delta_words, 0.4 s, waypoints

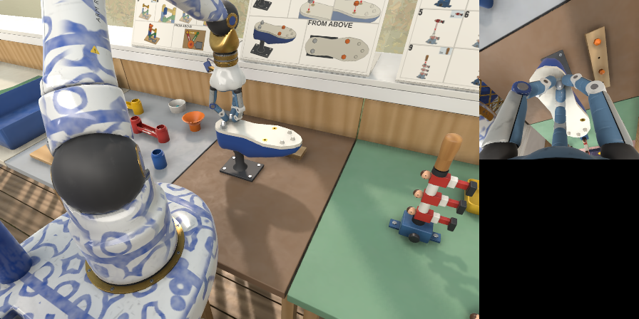R -54 423 739, -1 100 1, 99 1 13, 13, tips 0 -14 147, 14 6 147, -10 9 146. Base. Camera 589, -4 61 79, 100 7 0

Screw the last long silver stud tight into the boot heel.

R right 13 up 25 away 5 ccw 7 open 5t500496500i502502500m495501500 B500500500
